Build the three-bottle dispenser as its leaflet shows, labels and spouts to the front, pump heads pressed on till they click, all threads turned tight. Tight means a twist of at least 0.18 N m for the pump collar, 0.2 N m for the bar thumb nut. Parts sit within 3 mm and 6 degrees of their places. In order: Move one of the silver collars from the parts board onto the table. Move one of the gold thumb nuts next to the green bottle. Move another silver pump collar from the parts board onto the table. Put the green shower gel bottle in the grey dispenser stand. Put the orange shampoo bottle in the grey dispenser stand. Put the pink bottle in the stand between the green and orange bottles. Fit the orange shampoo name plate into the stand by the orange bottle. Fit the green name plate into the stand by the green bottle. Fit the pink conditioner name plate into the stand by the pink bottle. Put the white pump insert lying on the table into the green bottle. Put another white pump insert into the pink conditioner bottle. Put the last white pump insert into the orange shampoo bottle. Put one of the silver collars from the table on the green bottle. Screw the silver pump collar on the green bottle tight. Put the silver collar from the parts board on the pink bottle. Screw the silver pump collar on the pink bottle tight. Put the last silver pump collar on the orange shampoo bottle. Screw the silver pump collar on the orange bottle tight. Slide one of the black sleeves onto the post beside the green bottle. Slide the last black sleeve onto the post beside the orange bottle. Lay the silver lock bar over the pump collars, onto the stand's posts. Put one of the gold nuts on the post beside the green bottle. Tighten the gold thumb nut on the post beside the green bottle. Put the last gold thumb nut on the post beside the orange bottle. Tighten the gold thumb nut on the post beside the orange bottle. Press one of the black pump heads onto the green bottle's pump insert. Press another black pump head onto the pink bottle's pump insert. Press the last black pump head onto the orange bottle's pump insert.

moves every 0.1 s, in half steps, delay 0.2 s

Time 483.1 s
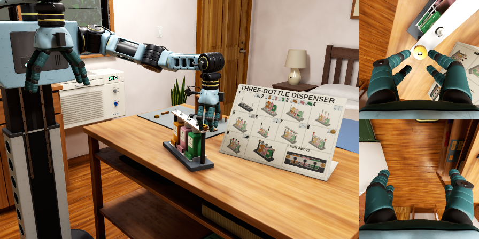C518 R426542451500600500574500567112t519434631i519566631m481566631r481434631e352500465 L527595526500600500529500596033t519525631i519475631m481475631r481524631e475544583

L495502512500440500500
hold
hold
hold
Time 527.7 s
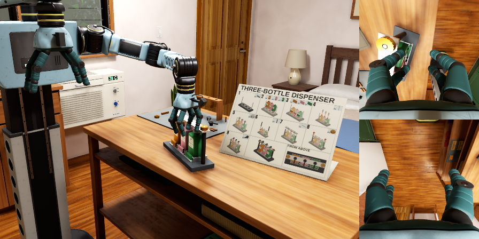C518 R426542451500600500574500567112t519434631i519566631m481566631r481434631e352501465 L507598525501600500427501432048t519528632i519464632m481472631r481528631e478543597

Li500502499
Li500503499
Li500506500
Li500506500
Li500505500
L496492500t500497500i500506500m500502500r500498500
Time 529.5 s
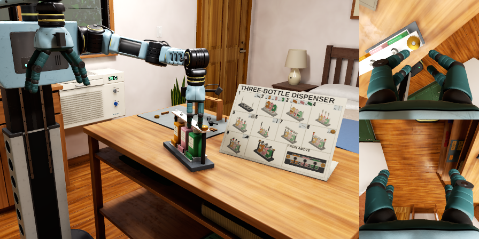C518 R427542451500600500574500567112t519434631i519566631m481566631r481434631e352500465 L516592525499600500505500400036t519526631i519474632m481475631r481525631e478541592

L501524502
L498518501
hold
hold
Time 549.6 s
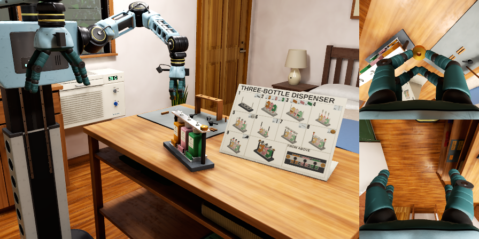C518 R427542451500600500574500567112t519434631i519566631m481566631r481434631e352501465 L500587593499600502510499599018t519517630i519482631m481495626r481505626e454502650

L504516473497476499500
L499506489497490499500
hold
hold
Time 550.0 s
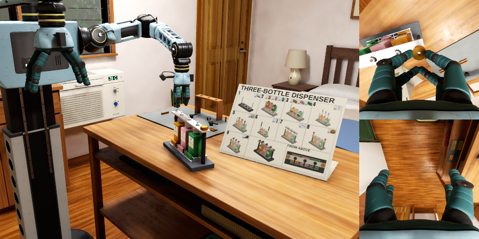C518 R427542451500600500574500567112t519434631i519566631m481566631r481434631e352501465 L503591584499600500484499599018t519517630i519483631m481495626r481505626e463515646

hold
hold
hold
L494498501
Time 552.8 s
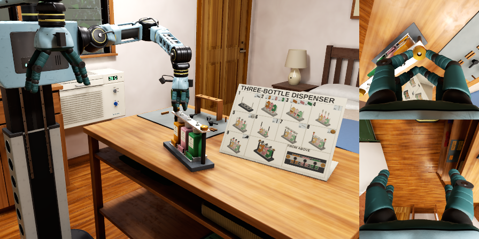C518 R427542451500600500574500567112t519434631i519566631m481566631r481434631e352501465 L503595581500600500532500595019t519518630i519483630m481494627r481505627e464519645

L476500488500658500500i500524488
L474500493500658500500i500523489m500510495r500490495
L472500499500658500500
L472500503500656500500t500487496
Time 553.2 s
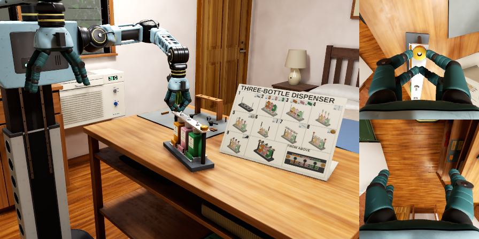C518 R426542451500600500574500567112t519434631i519566631m481566631r481434631e352501465 L500595578500600500593500537019t519518630i519483630m481494627r481505627e465521645

L473500509500656500500
L475500513500656500500m500509495
L480500517500658500500t500486495i500522490
L483500520500658500500
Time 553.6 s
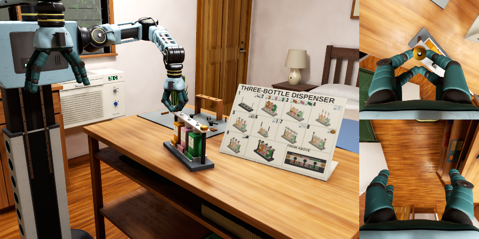C518 R426542451500600500574500567112t519434631i519566631m481566631r481434631e352501465 L496595579500600500589500454019t519519631i519483630m481494627r481505627e464518645

L487500523500658500500
L492500524502658499500
L497500524502656499500
L503500523501656502500
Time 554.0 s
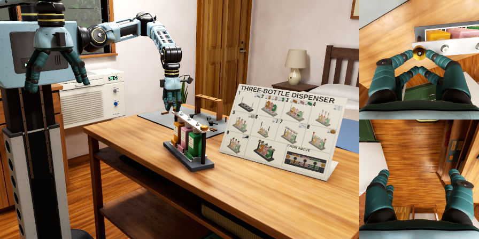C518 R426542451500600500574500567112t519434631i519566631m481566631r481434631e352501465 L493595582500600500522500402019t519518630i519483630m481494627r481505627e462513646

L508500520501658502500
L512500519501658502500
L515500515500658500500
L517500511500650500500
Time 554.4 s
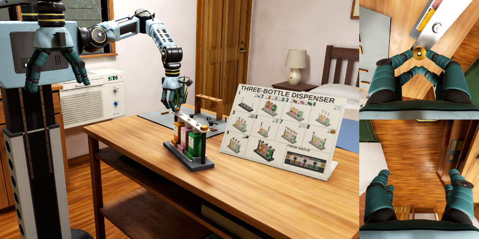C518 R427542451500600500574500567112t519434631i519566631m481566631r481434631e352501465 L494595586500600500440500420019t519518630i519483630m481494627r481505627e460509647

L513500507500610500500
hold
L500500500502526499500
hold
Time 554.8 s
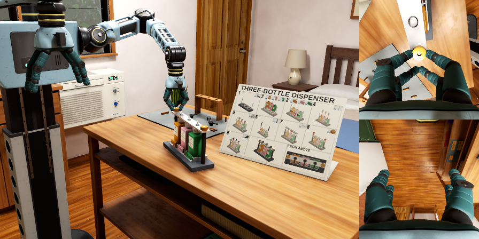C518 R427542451500600500574500567112t519434631i519566631m481566631r481434631e352501465 L497595588500600500402500481019t519518630i519483630m481494627r481505627e460509647

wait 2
Lt500490497i500518493m500507497r500493497
L496500500500500500500t500497499i500506498m500502499r500498499
Lt500501500i500499500m500499500r500501500
Lt500503500i500497500m500497500r500503500
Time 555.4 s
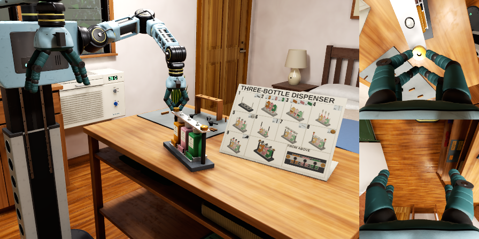C518 R427542451500600500574500567112t519434631i519566631m481566631r481434631e352501465 L498595588500600500401500488021t519518630i519482631m481493627r481506627e460510647

Lt500505500i500496500m500495500r500505500
Lt500507500i500494500m500488502r500512502
Lt500503500m500487503r500513503
Li500498500m500489503r500512503
L496496500500492500500m500493502r500508502
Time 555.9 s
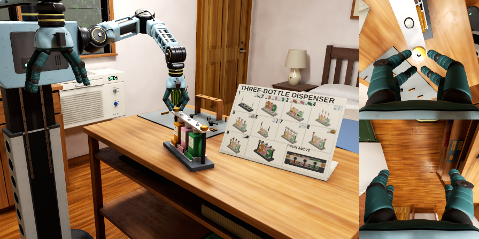C518 R427542451500600500574500567112t519434631i519566631m481566631r481434631e352501465 L497596588500600500401500488032t519524631i519476631m481486628r481514628e460510647

L490494498500452500500m500496501
L484492495499406498500m500497501r500503501
L479494490499370498500
L477496487499354498500
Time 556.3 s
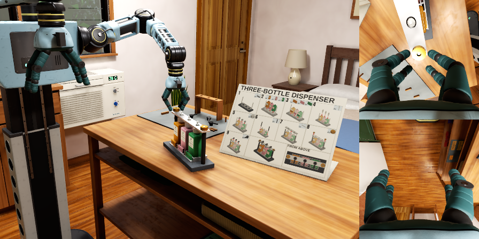C518 R427542451500600500574500567112t519434631i519566631m481566631r481434631e352501465 L497595588500600500403500475033t519524631i519475631m481477631r481523631e460509647

L480498483500348500500e506514499
L484498479500346500500
L490494476500344500500t500500501
L494490476500344500500
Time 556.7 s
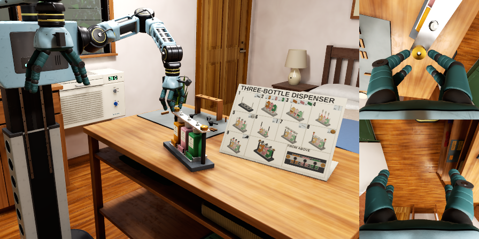C518 R426542451500600500574500567112t519434631i519566631m481566631r481434631e352501465 L494595585500600500449501414033t519524631i519475631m481476631r481524631e460509647

L500480478499344498500
L504476478499344498500
L510478479499344498500
L513486482499346498500
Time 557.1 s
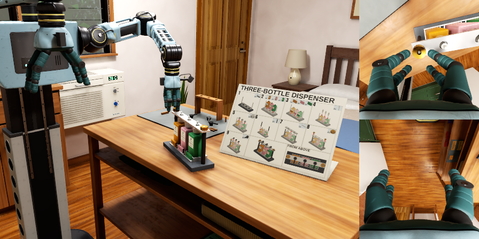C518 R427542451500600500574500567112t519434631i519566631m481566631r481434631e352501465 L494593581500600500532500405033t519524631i519475631m481476631r481524631e462512646

L516494487500346500500
L519498493498344501500
L521498496498344501500
L521498501499344498500
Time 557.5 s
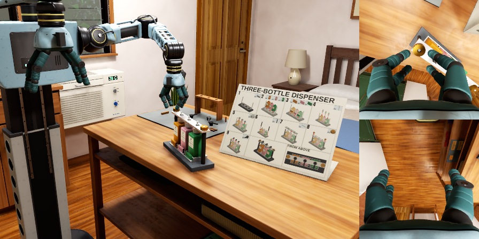C518 R427542451500600500574500567112t519434631i519566631m481566631r481434631e352501465 L496591579500600501592500462033t519524631i519475631m481476631r481524631e463516645

L520498508499346498500
L517498511499346498500
L515498517500344500500
L512498519500344500500
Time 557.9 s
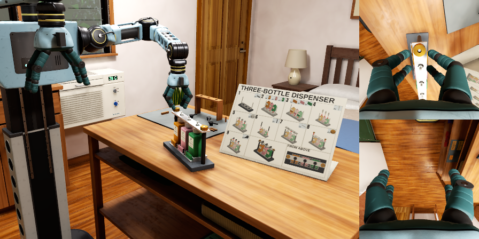C518 R427542451500600500574500567112t519434631i519566631m481566631r481434631e352501465 L500591579500600500589500545033t519524631i519475631m481476631r481524631e464518645

L507498523500344500500
L503500523500352500500
L500516518500392500500
L497530511
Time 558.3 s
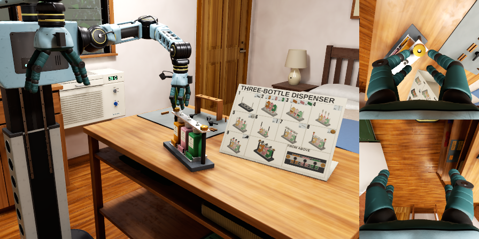C518 R427542451500600500574500567112t519434631i519566631m481566631r481434631e352501465 L503591582500600500525500597033t519524631i519475631m481476631r481524631e464516645

L497528506
L496518502
hold
hold
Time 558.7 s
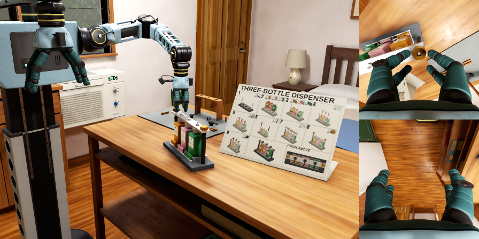C518 R427542451500600500574500567112t519434631i519566631m481566631r481434631e352501465 L503595584500600500488500599033t519524631i519475631m481476631r481524631e464515645

hold
Lt500494500i500505501m500505500r500495500
Li500510501
Lt500494500i500510500m500505500r500495500
Lt500494500i500506500m500505500r500495500
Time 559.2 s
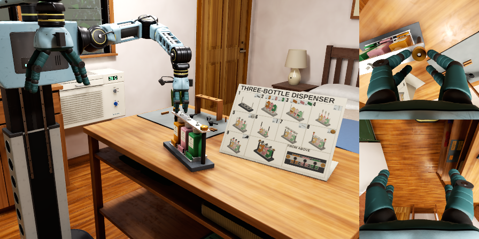C518 R426542451500600500574500567112t519434631i519566631m481566631r481434631e352501465 L503596583500600500488500599028t519521632i519477631m481478631r481522631e464516645

Lt500499499i500501499m500505500r500495500
Lt500495498i500507497m500504498r500496498
Lt500490496i500517494m500511496r500489496
Lt500485494i500525490m500518492r500482492
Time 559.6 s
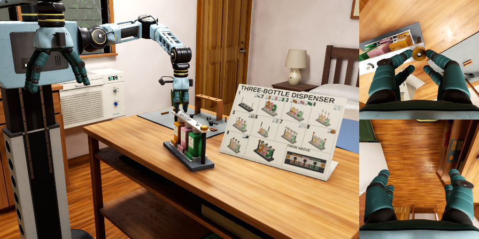C518 R427542451500600500574500567112t519434631i519566631m481566631r481434631e352501465 L503595584500600500488500599022t519519632i519481632m481483631r481517631e464516645

L497496499499506498500t500484494i500526489m500518492r500482492
L496496493499546498500t500483494
L496496484499592498500m500509495r500491495
L493496479500628500500
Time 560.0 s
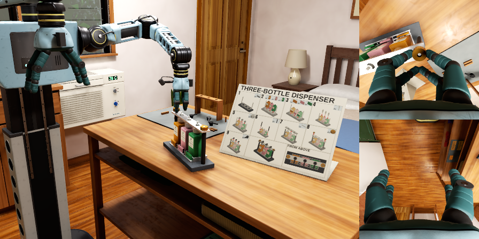C518 R427542451500600500574500567112t519434631i519566631m481566631r481434631e352501465 L503596583500600500490500600019t519518631i519483631m481494627r481506627e464516645

L488498477500646500500
L483498480502652499500
L479498482502656499500
L477498487502656499500
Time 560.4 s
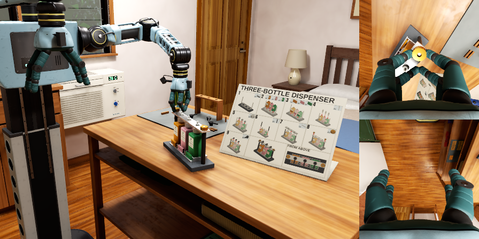C518 R427542451500600500574500567112t519434631i519566631m481566631r481434631e352501465 L502596580500600500554500584019t519518631i519483631m481494627r481506627e465519645

L475498491500656500500
L473498496500656500500
L471498501500656500500
L474498507502656499500
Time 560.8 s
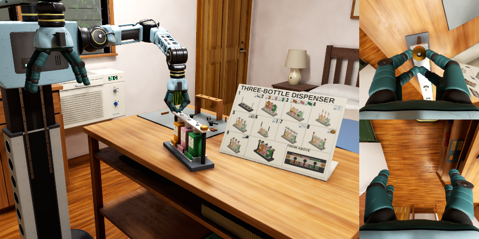C518 R426542451500600500574500567112t519434631i519566631m481566631r481434631e352501465 L499596578501600500599499514019t519518631i519482632m481494627r481506627e465520644

L476498510502656499500
L479496516502654499500
L481498519500656500500t499485494i500525489m500508496r500492496
L487498523500656500500
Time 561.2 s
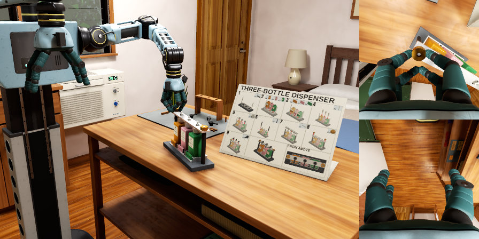C518 R427542451500600500574500567112t519434631i519566631m481566631r481434631e352501465 L495596579501600500575500434019t519517631i519482632m481494627r481506627e464516645

L491496522500656500500t499486494i501524489m500507496r500493496
L497498524502656499500m500507497
L501498524502656499500
L507496521502656499500t500485494i500525489m500508496r500491496
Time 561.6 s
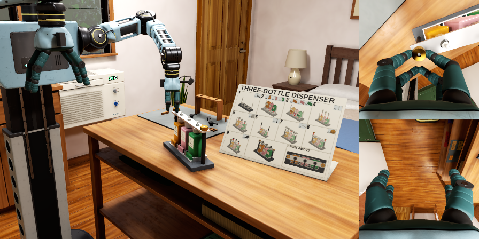C518 R427542451500600500574500567112t519434631i519566631m481566631r481434631e352501465 L494596583501600500499500400019t519517631i519482632m481494627r481506627e462511646

L510496520500656500500i500526488m500509495
L515496515500656500500
L517498511502648499500r500491495
L513498507502608499500
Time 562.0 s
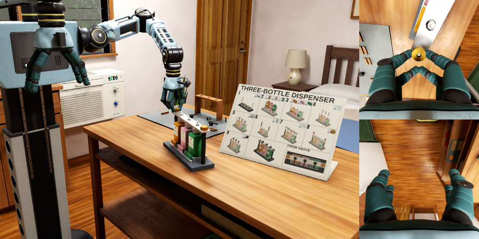C518 R427542451500600500574500567112t519434631i519566631m481566631r481434631e352501465 L495596586500600500424500435019t518517631i519482632m481494627r481506627e460508647

L506496503502562499500
L501496502500526500500
hold
hold
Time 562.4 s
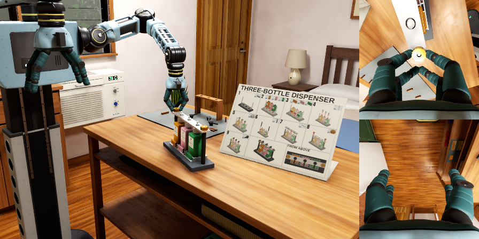C518 R426542451500600500574500567112t519434631i519566631m481566631r481434631e352501465 L497596587500600500401500486019t518517631i519482632m481494627r481506627e460509647

hold
Lt500488496i500520492m500507497r500493497
Lt500496499i500507498m500502499r500498499
Lt500501500i500499500m500499500r500501500
Lt500503500i500497500m500497500r500503500
Lt500505499i500495499m500495500r500505500
Lt500507499i500493499m500488502r500512502
Lt500504500i500496499m500487503r500513503
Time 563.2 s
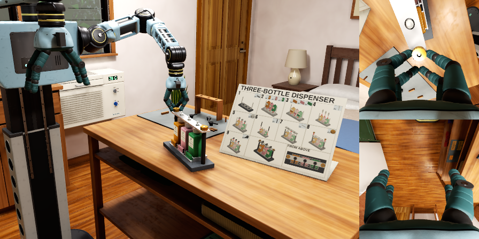C518 R427542451500600500574500567112t519434631i519566631m481566631r481434631e352501465 L498596587500600500401500488025t519520631i519480632m481492627r481508627e460509647

Lm500488503r500512503
L496498500500492500500
L490496498500452500500r500505501
L482494496500406500500m500497501e499502503
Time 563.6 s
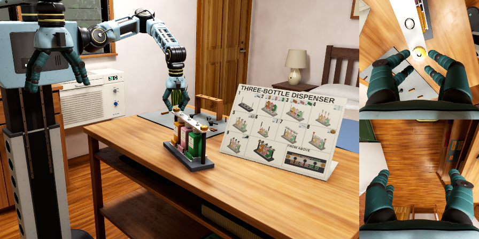C518 R427542451500600500574500567112t519434631i519566631m481566631r481434631e352501465 L498596587500600500401500487034t519525631i519475631m481479630r481521630e460509647

L479494490500372500500r500502501
L477494487500354500500
L482496482500348500500
L484498479500346500500
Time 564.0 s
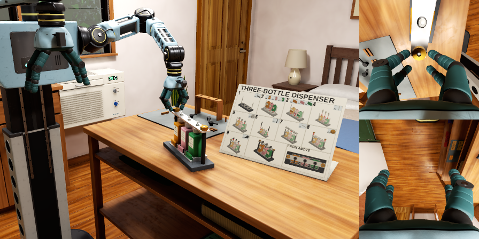C518 R427542451500600500574500567112t519434631i519566631m481566631r481434631e352501465 L496595587500600500418500442034t519525631i519475631m481476631r481524631e460509647

L490496476500344500500
L494490476499344498500
L500480478499344498500
L504474478499344498500
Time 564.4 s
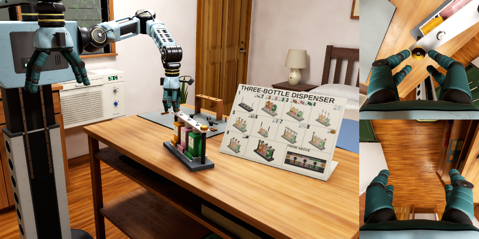C518 R427542451500600500574500567112t519434631i519566631m481566631r481434631e352501465 L494595583500600500490500401034t519525631i519475631m481476631r481525631e461510646

L508478480500344500500
L511486483498344501500
L516494487498346501500
L520496492500346500500
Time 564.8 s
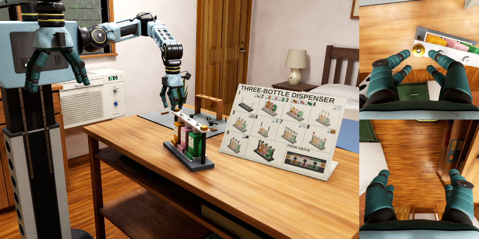C518 R426542451500600500574500567112t519434631i519566631m481566631r481434631e352501465 L495591580500600500568500427034t519525631i519475631m481476631r481525631e462513646

L521498498500346500500
L521498501500344500500
L519498506499344498500
L517498511499344498500
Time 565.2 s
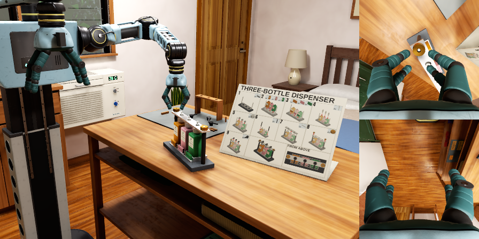C518 R427542451500600500574500567112t519434631i519566631m481566631r481434631e352501465 L498591578500600500600500503034t519525631i519475631m481476631r481525631e464517645

L515498517500344500500
L513498520500344500500
L507498523500344500500
L503502523500354500500
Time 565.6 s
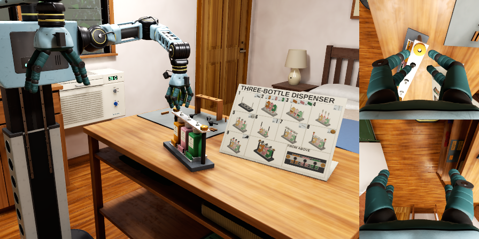C518 R427542451500600500574500567112t519434631i519566631m481566631r481434631e352501465 L502591580500600500562500578034t519525631i519475631m481476631r481525631e464517645

L500516518500392500500
L497530511
L496528505
hold
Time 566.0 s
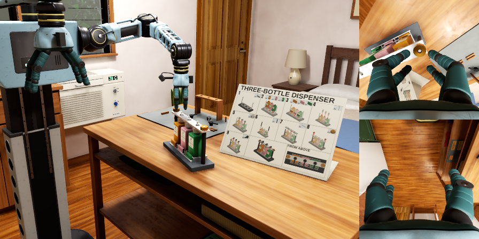C518 R426542451500600500574500567112t519434631i519566631m481566631r481434631e352501465 L503592583500600500494500600034t519525631i519475631m481476631r481525631e463514645

L498506501499498498500
hold
hold
hold
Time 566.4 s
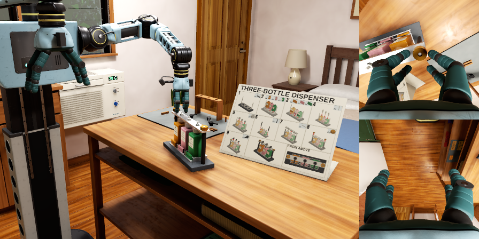C518 R427542451500600500574500567112t519434631i519566631m481566631r481434631e352501465 L503596583500600500488500599034t519525631i519475631m481476631r481525631e464515645

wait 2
Lt500489500i500511500m500510500r500495500
hold
Lt500495500i500505500m500505500r500494500
Lt500501499m500504500r500494500
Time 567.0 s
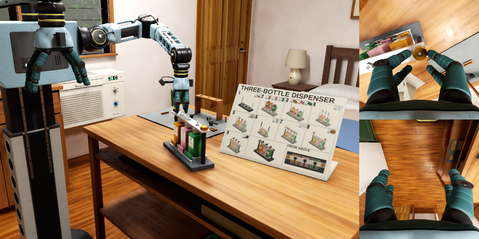C518 R427542451500600500574500567112t519434631i519566631m481566631r481434631e352501465 L503596583500600500488500599025t519520631i519479631m481479631r481523631e464515645

Lr500495500
Lt500494498i500506498m500505498r500496498
Lt500487496i500515495m500512495r500489495
Lt500482494i500522491m500519491r500482491
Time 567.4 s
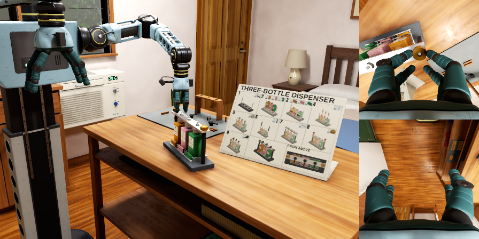C518 R427542451500600500574500567112t519434631i519566631m481566631r481434631e352501465 L503596583500600500488500599024t519521631i519481631m481485631r481516631e464515645

L495496496500526500500t500482494i500523490m500518492r500482492
L496496488500570500500t500483494m500511495r500489495
L494498480500614500500
L491498478500640500500i500524490
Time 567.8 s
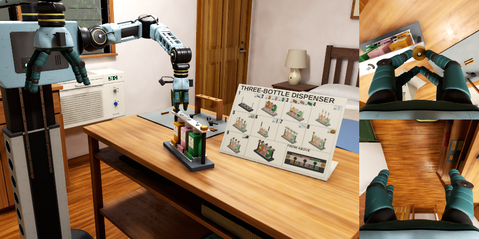C518 R427542451500600500574500567112t519434631i519566631m481566631r481434631e352501465 L503596583500600500495500600019t519518631i519482631m481495627r481507627e464515645

L484496479500650500500
L481498481500654500500
L477498485500654500500
L474498489500656500500
